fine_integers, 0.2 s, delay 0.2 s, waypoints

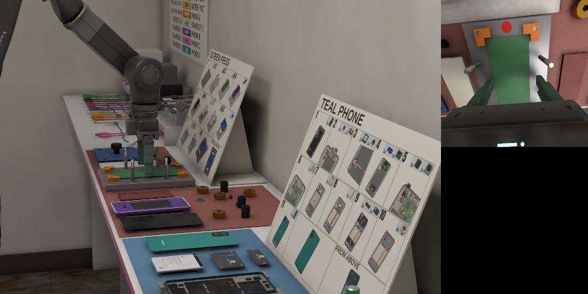R 513 31 43, 0 0 -100, -1 -100 0, 84. Base. Camera 207 -1673 498, 27 93 -23, 96 -28 1
51315,3129,4289,-31397,234,31,8394,0,0,0

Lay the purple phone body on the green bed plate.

50207,-4810,6153,-31442,245,-39,8394,13,58,1
